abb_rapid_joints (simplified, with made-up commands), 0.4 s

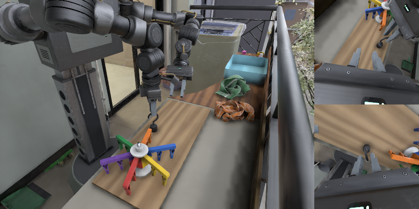R joints 103 0 -116 94 -63 11 -46, 492 -21 110, 0 0 -100, 76 -65 0, 22. L joints 75 45 -87 117 -40 -13 -95, 521 104 141, 30 -66 -69, -91 -42 0, 34. Torso joints 718. Camera 899 -481 525, -54 65 -53, 78 63 -3
T_ROB_R: MoveAbsJ [102.5,-0.2,-116.2,94.0,-63.2,10.8,-45.7], v10, fine, tool0;
T_ROB_R: g_MoveTo 22.3;
T_ROB_L: MoveAbsJ [75.4,45.5,-87.3,117.1,-40.3,-12.8,-95.1], v10, fine, tool0;
T_ROB_L: g_MoveTo 33.5;
Set_torso [717.9];

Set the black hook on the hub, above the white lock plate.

T_ROB_R: MoveAbsJ [97.9,-1.2,-118.5,91.4,-61.3,7.4,-47.0], v150, fine, tool0;
